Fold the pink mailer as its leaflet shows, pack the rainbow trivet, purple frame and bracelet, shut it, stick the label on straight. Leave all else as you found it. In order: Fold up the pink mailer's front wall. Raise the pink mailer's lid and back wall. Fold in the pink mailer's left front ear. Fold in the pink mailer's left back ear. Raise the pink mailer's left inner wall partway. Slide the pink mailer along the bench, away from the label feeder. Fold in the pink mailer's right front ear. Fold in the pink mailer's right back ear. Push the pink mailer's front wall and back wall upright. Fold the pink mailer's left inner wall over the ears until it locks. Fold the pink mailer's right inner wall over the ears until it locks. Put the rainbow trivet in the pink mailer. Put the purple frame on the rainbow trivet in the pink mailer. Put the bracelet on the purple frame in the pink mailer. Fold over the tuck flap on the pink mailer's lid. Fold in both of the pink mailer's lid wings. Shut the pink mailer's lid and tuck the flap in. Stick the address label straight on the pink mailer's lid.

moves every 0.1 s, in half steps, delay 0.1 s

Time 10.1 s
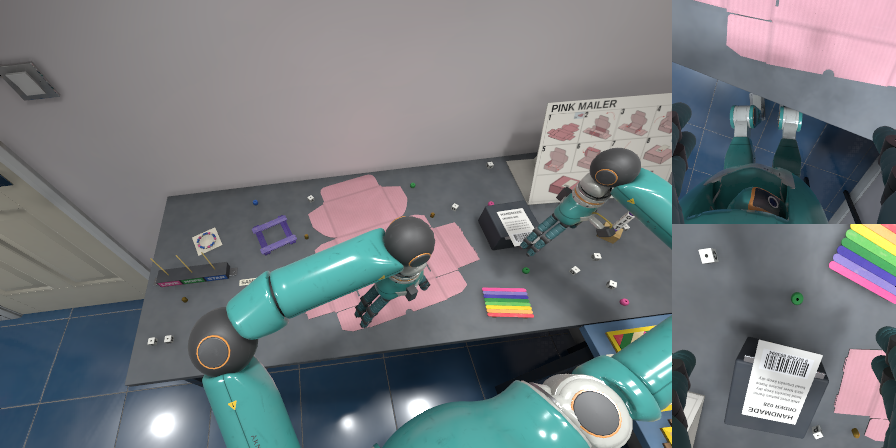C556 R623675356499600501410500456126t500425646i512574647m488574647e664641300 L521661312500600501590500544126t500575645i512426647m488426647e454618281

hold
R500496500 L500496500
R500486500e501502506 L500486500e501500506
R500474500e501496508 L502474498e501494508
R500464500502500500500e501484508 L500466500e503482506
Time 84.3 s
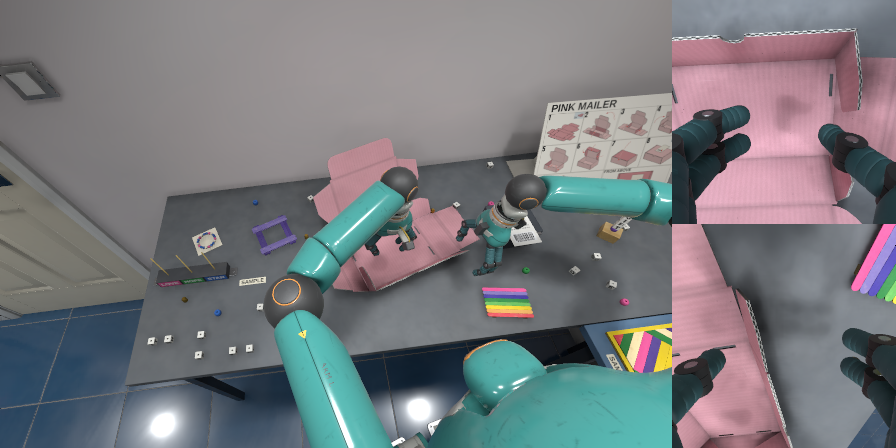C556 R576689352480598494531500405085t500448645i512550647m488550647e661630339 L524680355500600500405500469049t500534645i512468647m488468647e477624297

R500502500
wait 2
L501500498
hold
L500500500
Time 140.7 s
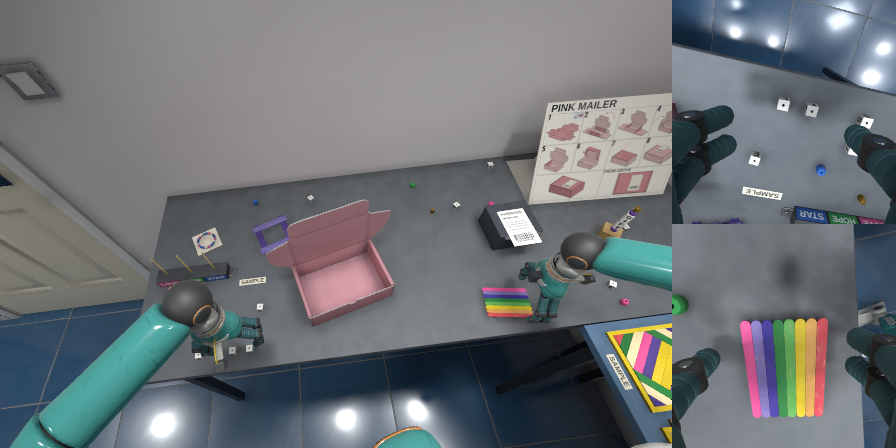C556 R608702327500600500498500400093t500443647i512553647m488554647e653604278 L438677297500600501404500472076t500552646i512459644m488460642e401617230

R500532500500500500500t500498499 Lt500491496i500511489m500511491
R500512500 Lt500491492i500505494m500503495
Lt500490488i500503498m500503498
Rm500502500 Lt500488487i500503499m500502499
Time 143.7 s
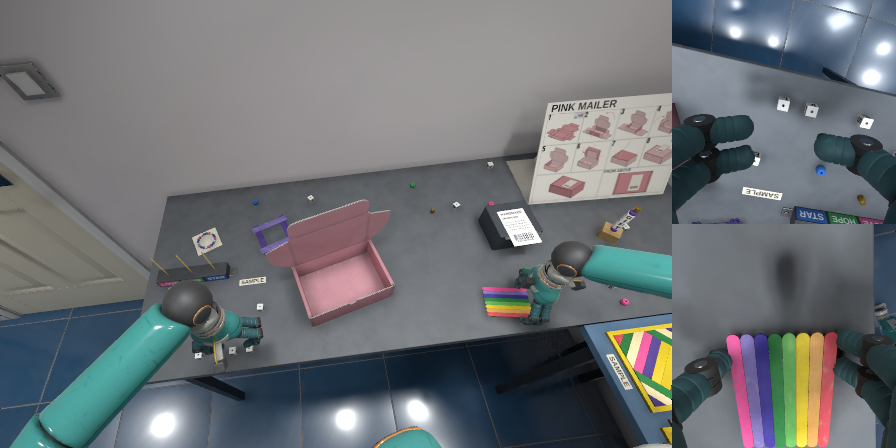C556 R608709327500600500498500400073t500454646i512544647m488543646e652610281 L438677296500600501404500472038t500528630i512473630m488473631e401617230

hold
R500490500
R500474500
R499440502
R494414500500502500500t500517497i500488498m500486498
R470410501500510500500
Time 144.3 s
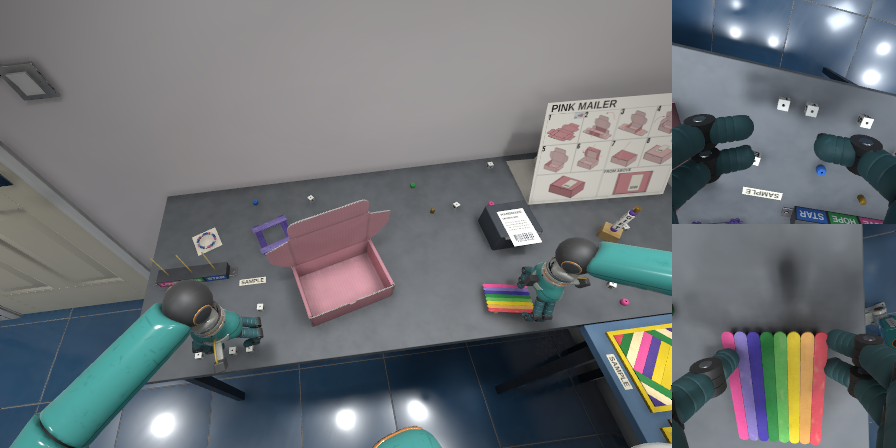C556 R608702327500600500498500400062t500458645i512538646m488537646e653606279 L438677297500600501404500472038t500528630i512473630m488473631e401617231

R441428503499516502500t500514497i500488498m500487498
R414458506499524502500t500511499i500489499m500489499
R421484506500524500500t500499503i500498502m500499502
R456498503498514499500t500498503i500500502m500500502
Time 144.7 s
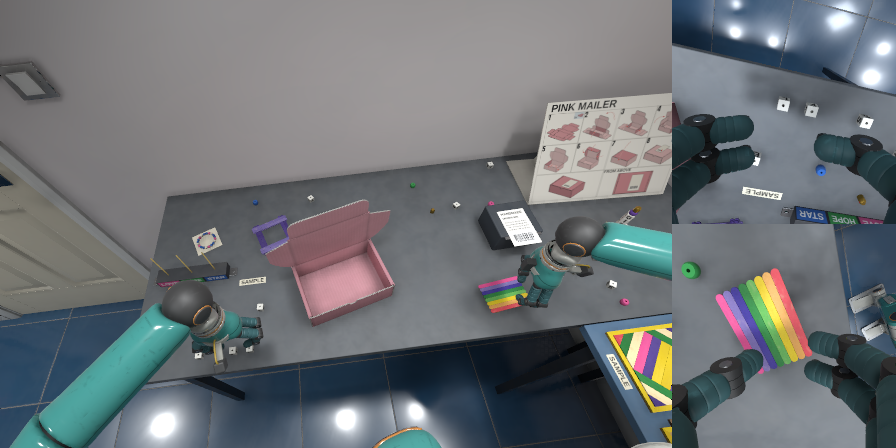C556 R597687328500600500486500401027t500478642i512523644m488520644e651604281 L438677296500600501404500472038t500528630i512473630m488473631e401617230

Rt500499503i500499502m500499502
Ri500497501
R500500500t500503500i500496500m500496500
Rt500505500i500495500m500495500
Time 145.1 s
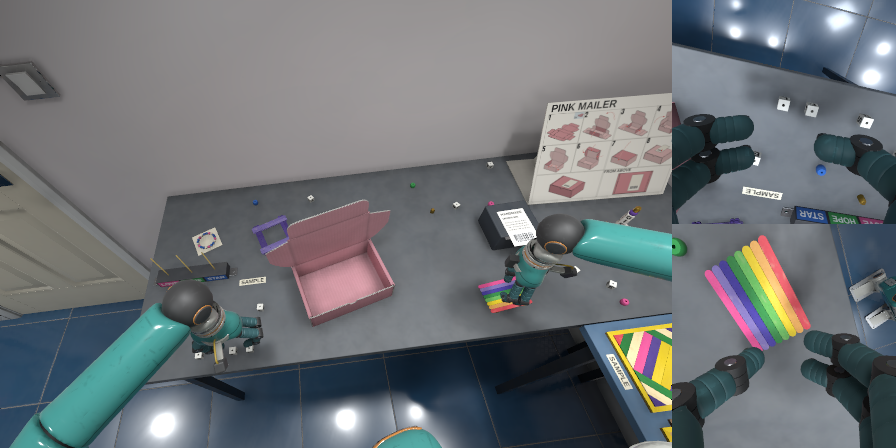C556 R592686328500600500480500402025t500478645i512521647m488519646e649607284 L438677297500600501404500472038t500528630i512473630m488473631e401617230

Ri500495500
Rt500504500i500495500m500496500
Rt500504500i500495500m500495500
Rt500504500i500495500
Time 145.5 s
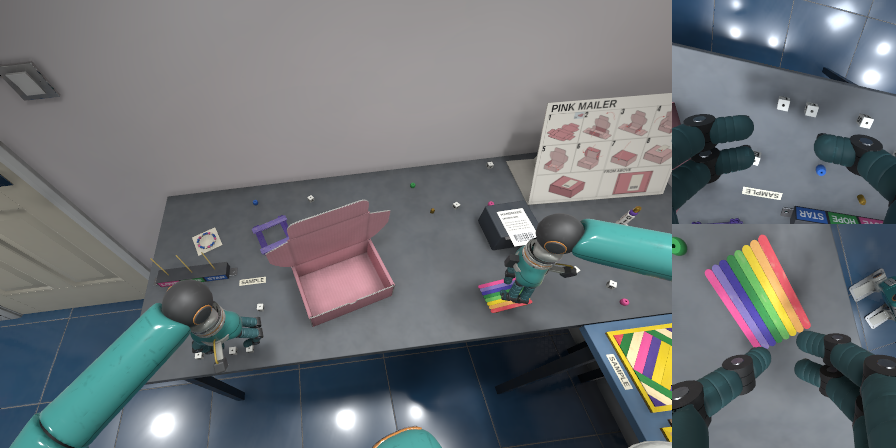C556 R591686328500600500480500402016t500482645i512516647m488515646e649607285 L438677297500600501404500472038t500528630i512473630m488473631e401617230

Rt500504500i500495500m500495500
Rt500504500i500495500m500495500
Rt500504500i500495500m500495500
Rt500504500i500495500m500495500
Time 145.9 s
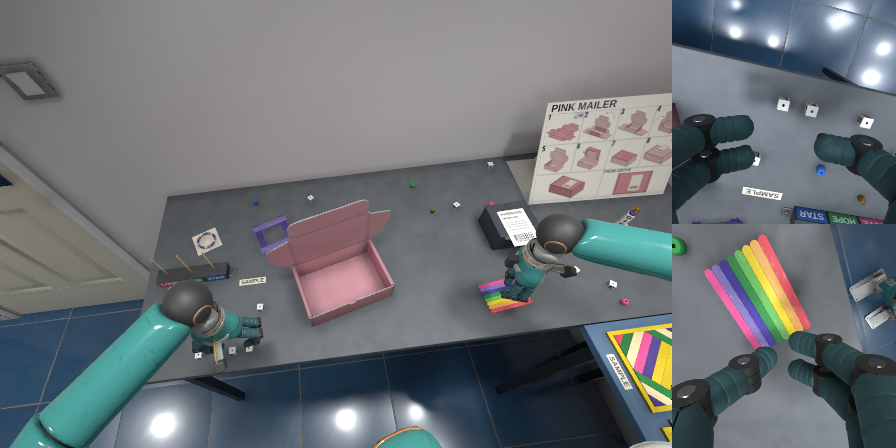C556 R591686328500600500480500402005t500487645i512510647m488509647e649607284 L438677297500600501404500472038t500528630i512473630m488473631e401617230

R502500501t500497500i500504500m500506500
R515500506500490500500t500487500i500514500m500516500
R530500511500478500500t500479500i500522500m500522500
R537500514500472500500t500474500i500525500m500525500
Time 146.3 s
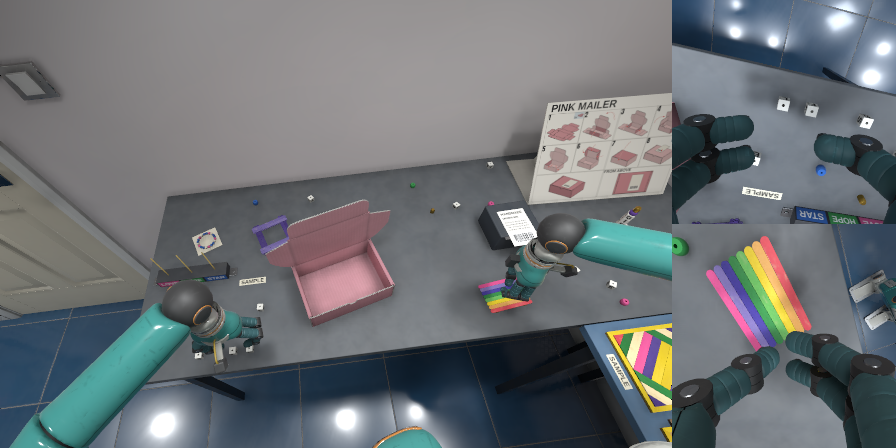C556 R593686328500600500483500401009t500486645i512512647m488511647e650606284 L437677297500600501404500472038t500528630i512473630m488473631e401617230

R539502517500470500500t500472500i500529500m500529500
R539502517500470500500t500472500i500530500m500531500
R539500517500472500500t500479500i500523500m500524500
R539500517501472498500i500514499
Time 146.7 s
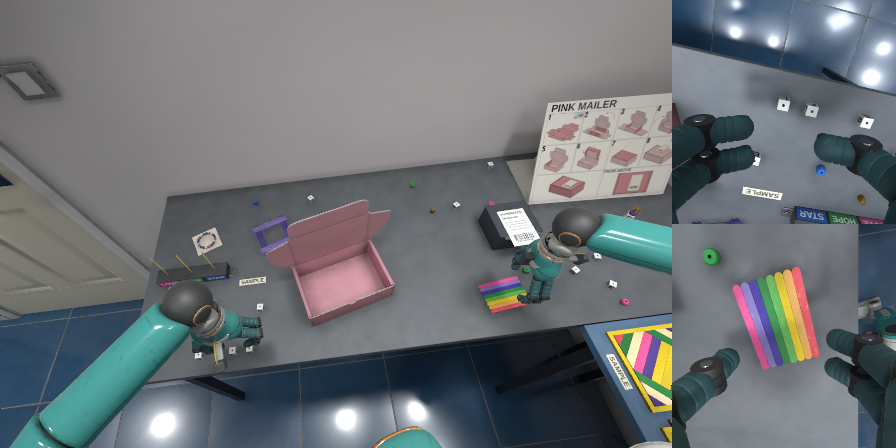C556 R602687332500600500508500400081t500450646i512548647m488548647e652604281 L438677297500600501404500472038t500528630i512473630m488473631e401617230

R535500515501472498500
R522500509500482500500
R509500504
hold
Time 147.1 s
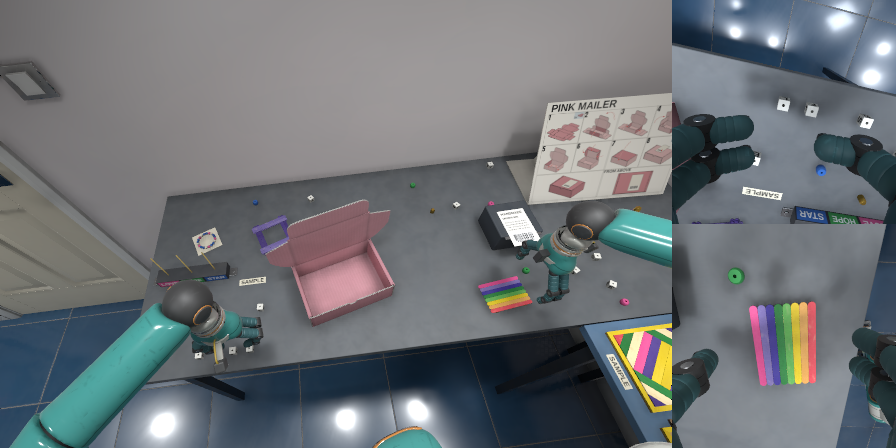C556 R608687335500600500523500403098t500442646i512557647m488557647e652603279 L438677297500600501404500472038t500528630i512473630m488473631e401617230

hold
R500546500500498500500
R501588503
R504598501500498500500
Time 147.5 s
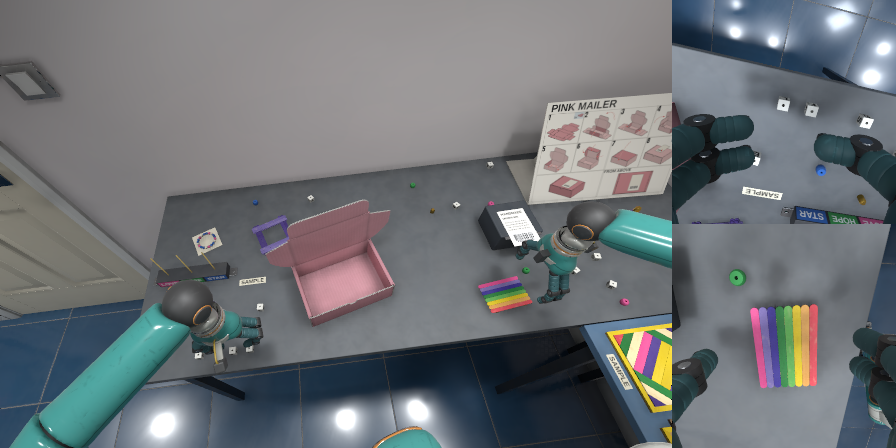C556 R608693335500600500524500403098t500442646i512557646m488557647e652608282 L437677296500600501404500472038t500528630i512473630m488473631e401617230

R504580501
R500554500
R498530499
R500512500
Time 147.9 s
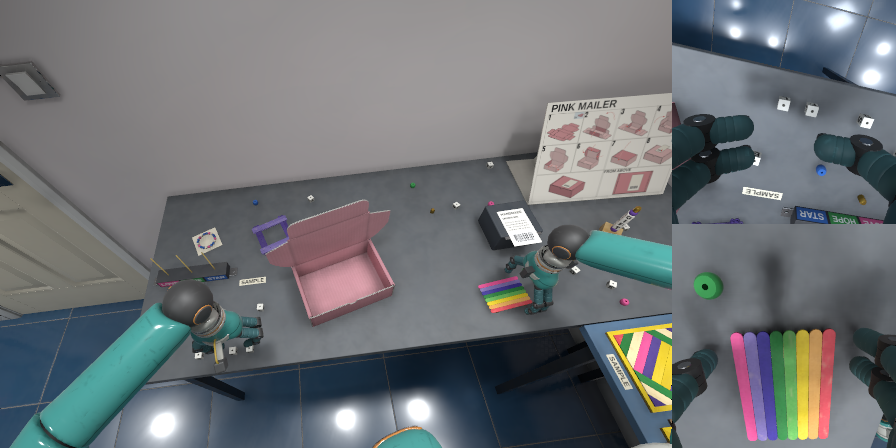C556 R608708335500600500525500403098t500442646i512557646m488557647e651614284 L438677297500600501404500472038t500528630i512473630m488473631e401617231

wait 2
Rm500499500
Rt500506500i500495500m500496500
Rm500495500
Rt500504500i500494500m500495500
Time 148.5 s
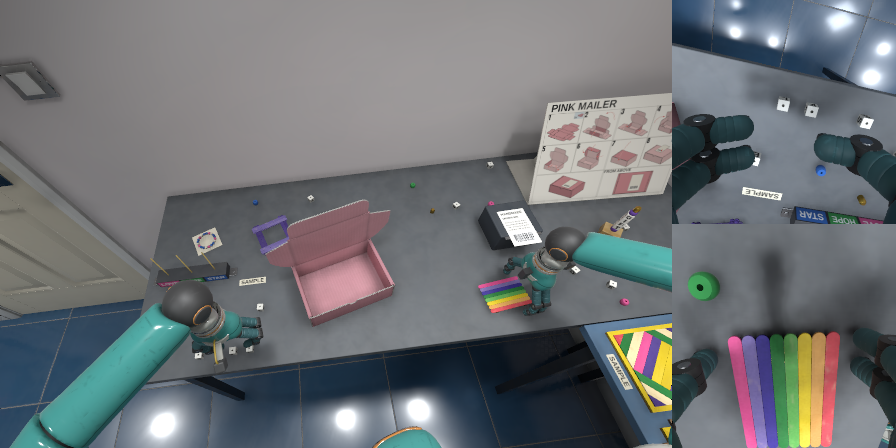C556 R608709335500600499525499403097t500443646i512557646m488557646e650615284 L437677297500600501404500472038t500528630i512473630m488473631e401617230

Rt500502500i500494500m500494500
Ri500494501m500494501
Rt500502500i500494501m500494501
Rt500502500i500494501m500494501
Rt500503500i500495500
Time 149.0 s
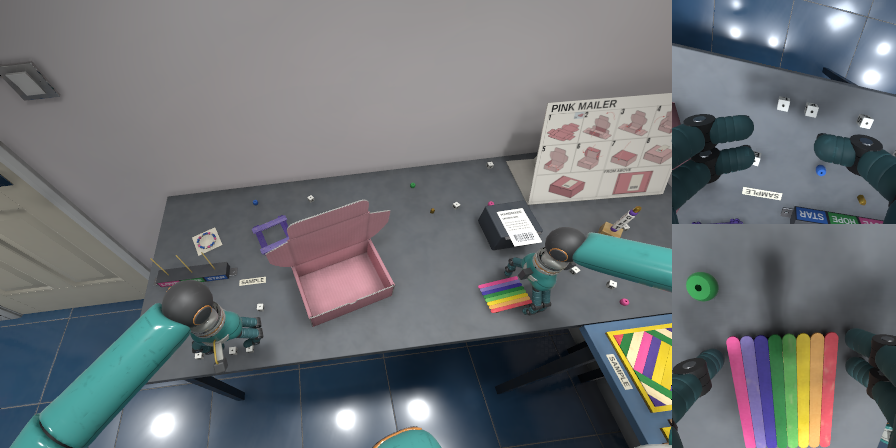C556 R608709335500600499525499403087t500448646i512550647m488553647e650614284 L438677296500600501404500472038t500528630i512473630m488473631e401617230

Rt500503500i500495500m500495500
Rt500503500i500495500m500495500
Rt500503500i500495500
Ri500495500m500494500
Rt500503500i500495500
Rt500497500i500495500m500494500
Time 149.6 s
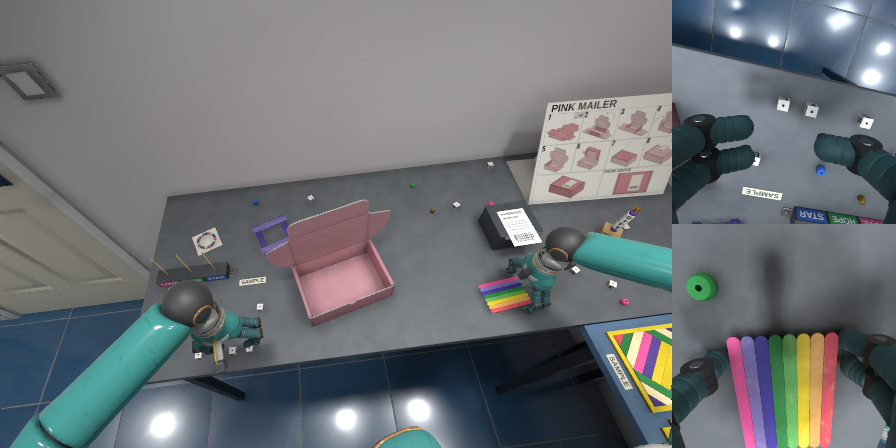C556 R608709335500600499525499403079t500452646i512546646m488549646e650615284 L438677296500600501404500472038t500528630i512473630m488473631e401617230

Ri500499501m500494501
Rm500494501
hold
Rm500495500
Rm500495500
Rm500495500
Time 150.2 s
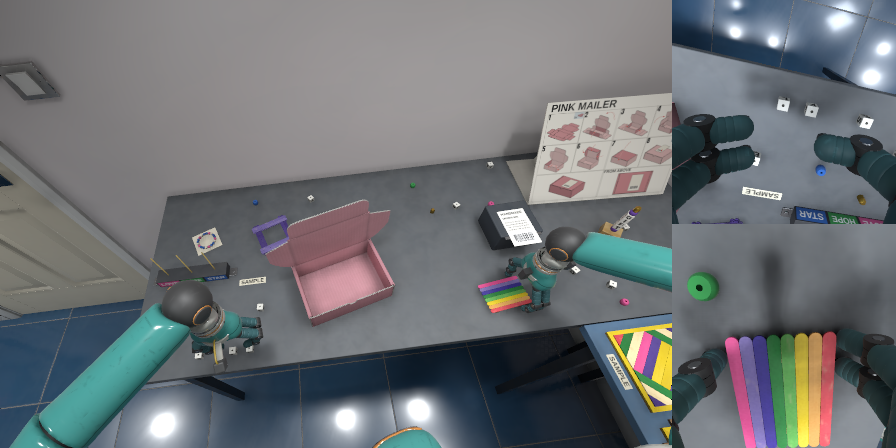C556 R608709335500600499525499403079t500449646i512545647m488545647e650614284 L437677296500600501404500472038t500528630i512473630m488473631e401617230

Rm500495500
Rm500495500
Rm500495500
Rt500508500i500497500m500497500
